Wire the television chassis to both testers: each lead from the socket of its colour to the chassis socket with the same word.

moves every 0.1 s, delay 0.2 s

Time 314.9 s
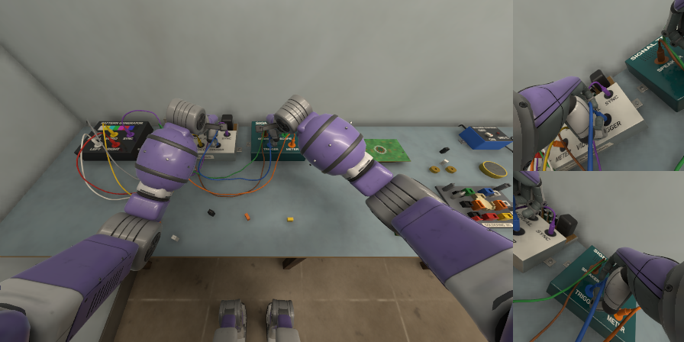C555 R516612361499600505486495599006t517532607i518561608m506544574r490540566e571577280 L464612361500600505499505400007t517468607i518436608m506457574r490460566e437591269 E500555

Ri501494500 Li500505500
Rt500502500i501494500 Lt500499500i500505500
Rt500502499i500494499 Lt500498500i500505500
R500501500t500503499i500499499 L500501500t500497500i501505500
R500503501t500499499i500499499 L501502499t500502500i501505500
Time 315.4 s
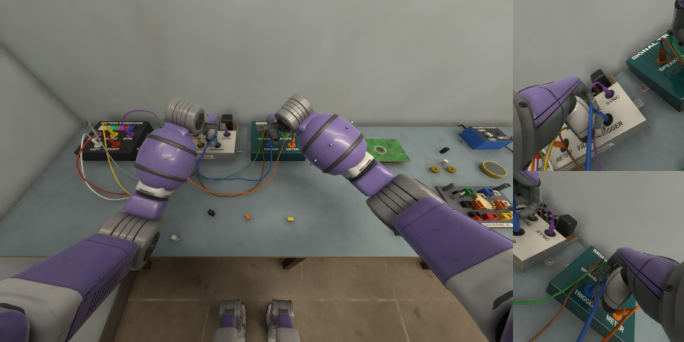C555 R516612361499600505486495599000t517535607i519555609m506544574r490540566e571577280 L464612361500600505499505400001t517466607i518443608m506457574r490460566e437590269 E500555

R501505500t501507496i502491495m500500499r500501499 L501505499t501498498i501504498
R501508500t502515491i504483489m500500497r500500497e502501499 L501508498500501500500t501487493i502512492m500500498r500500498
R501510499t503523485i505478483e502501499 L500510498t502487493m500500497r500500497
R501513499m500500497r500500497 L500512498
R502514499m500500497r500500497 L500514498t502487494i501513493m500500497r500500497
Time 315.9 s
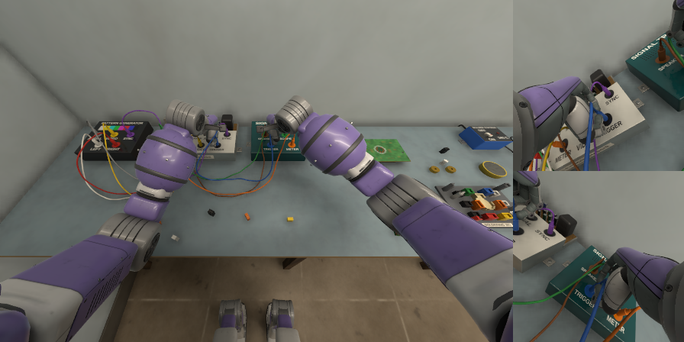C555 R516613362499600506486494599000t517536605i519554608m506544571r490540563e572577281 L464613362500600506498506400000t517466606i521444608m506457572r490460564e437591269 E500555

R502515499m500500497 L500515498t502487493m500500497r500500497
R502514498i505477483m500500497r500500497 L500515497t502486493i501514492m500500497
R502515498 L500513498
Rm500500497r500501497 Lt502485492i503515491m500499498r500499499
L500512498
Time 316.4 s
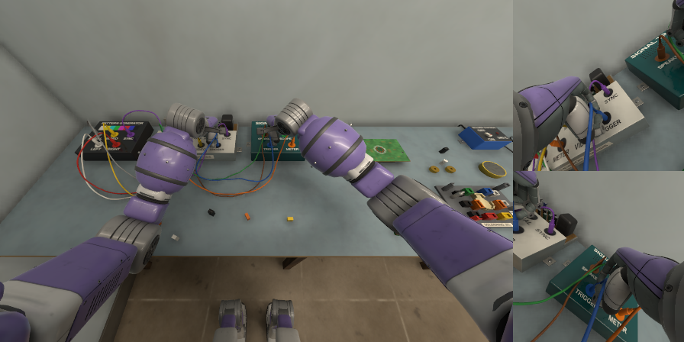C555 R516614362498600506486493599000t517536605i519554608m506544567r490540559e572577281 L464614362501600507498507400000t517465605i519443607m506457568r490460561e437591268 E500555

Lt502484492i503517491m500499498r500499499
Rm500500497r500501498
Lt502483491i503518490r500499498
R501510499 L500508499
R500504500m500501499r500501499 L500504500t503482490i504519489m500500499
R500501500 L500501500
R500499500500500499500 L500499500t503481489i504519488
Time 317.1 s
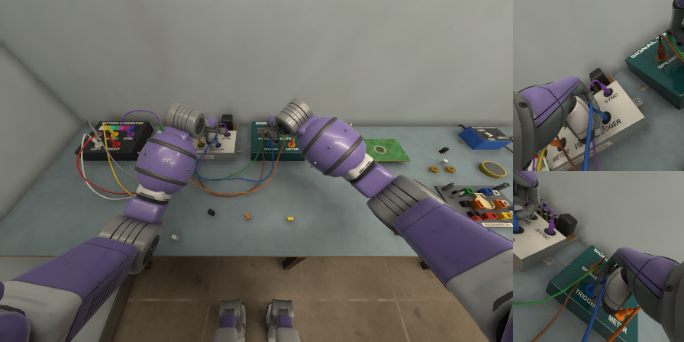C555 R516613362499600506486494599000t517536605i519554608m506544563r490542556e572577281 L464614361501600506498506400001t517465606i519443607m506455566r490458558e437591269 E500555

R500499500t504523484i506476481 L500499500
Lt504479487i505520486m500500499r500499499
Rt504525483i506476480
Lt504477485i505521484
Li505521484
